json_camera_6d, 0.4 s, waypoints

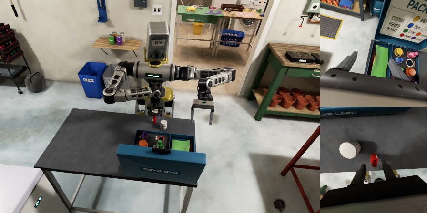R -38 59 1403, -4 76 65, -100 2 -8, 45. L 225 84 1069, -9 99 5, -99 -9 5, 90. Base. Camera 1040, 4 -76 -65
{"right": {"position": [-0.038, 0.059, 1.403], "rotation": [0.071, 0.654, -0.753, -0.997, 0.015, -0.081], "gripper": 0.045}, "left": {"position": [0.225, 0.084, 1.069], "rotation": [-0.056, 0.042, -0.998, -0.994, -0.091, 0.052], "gripper": 0.090}, "base": [0.000, 0.000, 0.000]}

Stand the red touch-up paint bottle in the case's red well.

{"right": {"position": [-0.040, 0.088, 1.428], "rotation": [0.071, 0.653, -0.754, -0.997, 0.015, -0.081], "gripper": 0.045}, "left": {"position": [0.225, 0.084, 1.069], "rotation": [-0.056, 0.042, -0.998, -0.994, -0.091, 0.052], "gripper": 0.090}, "base": [0.000, 0.000, 0.000]}
